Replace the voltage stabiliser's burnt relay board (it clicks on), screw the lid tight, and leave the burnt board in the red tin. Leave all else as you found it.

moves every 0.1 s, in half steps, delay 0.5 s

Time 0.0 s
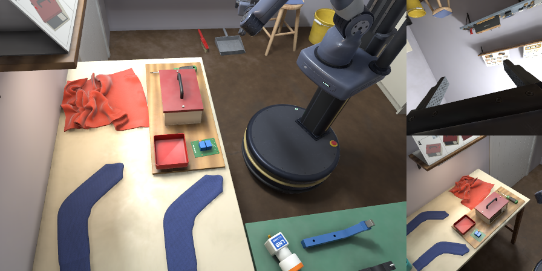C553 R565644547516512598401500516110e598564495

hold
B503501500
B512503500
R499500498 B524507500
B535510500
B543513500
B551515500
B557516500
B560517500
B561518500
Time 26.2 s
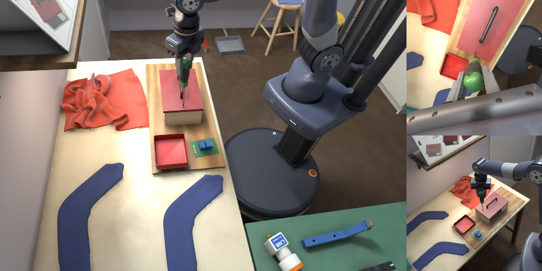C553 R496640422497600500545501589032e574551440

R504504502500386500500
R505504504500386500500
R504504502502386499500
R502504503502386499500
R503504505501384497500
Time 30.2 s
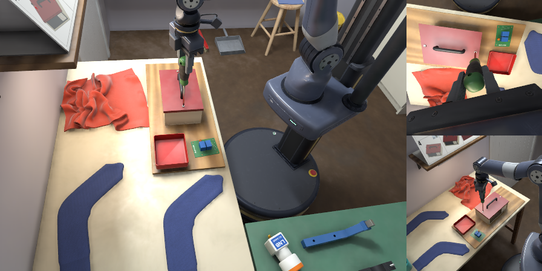C553 R497640424498600500548501412032e575550441

R499504498502386499500
R499502498503386501500
R501504497503384501500
R501504497502384499500
R501504497502384499500
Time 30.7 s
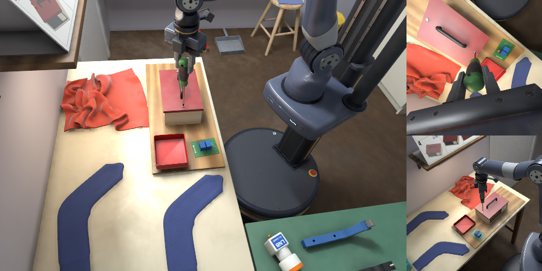C553 R496640424498600500595502470032e574551441

R501504497502386499500
R503504498502386499500
R503504498502384499500
R504504500502384499500
R504504500502386499500
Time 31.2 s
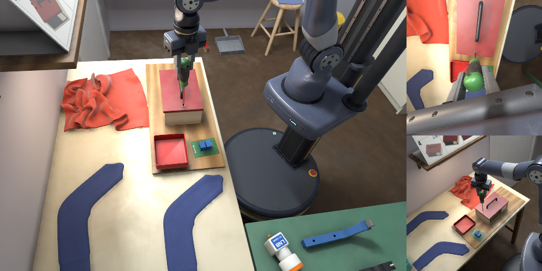C553 R496640423497600500571502570032e574551441

R504504500502386499500
R505504501502384499500
R504504502500384500500
R505504504500384500500
R504504502502386499500
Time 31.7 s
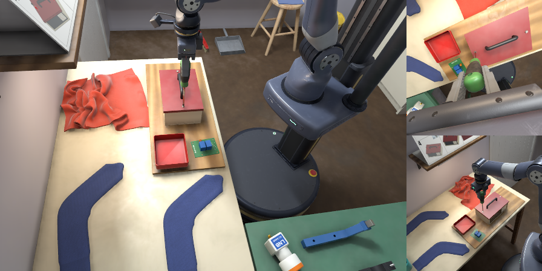C553 R497640422497600500472499596032e574551440

R504504502502384499500
R503504505502386499500
R501504506500394500500
R502504503500434500500
R501504502502476499500
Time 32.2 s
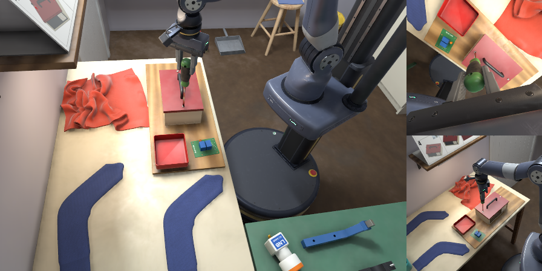C553 R498640423498600500402498520032e575550441

hold
hold
R501496502
R501490502500508500500
R502490499500548500500
